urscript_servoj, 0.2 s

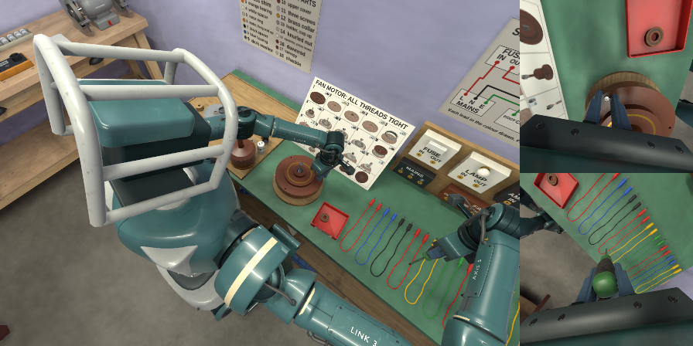R joints 118 83 -111 92 -86 97 -54, 401 -508 272, 0 0 -100, 89 -46 0, 29. L joints 76 -15 -93 44 -100 81 -43, 497 -119 91, 0 0 -100, -97 24 0, 17. Torso joints 448. Base. Camera -10 -288 928, 36 37 -85, 67 -74 -3
servoj([2.0546, 1.4442, -1.9315, 1.6058, -1.5059, 1.6908, -0.9428]) # right
rq_move(188) # right
servoj([1.3232, -0.2642, -1.6183, 0.7735, -1.7521, 1.4142, -0.7549]) # left
rq_move(216) # left
set_torso([0.448])
set_base([0.000, 0.000, 0.0000])

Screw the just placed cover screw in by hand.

rq_move(254) # right
servoj([1.3170, -0.2640, -1.6049, 0.7730, -1.7663, 1.4202, -0.2681]) # left
set_base([0.000, 0.000, 0.0001])
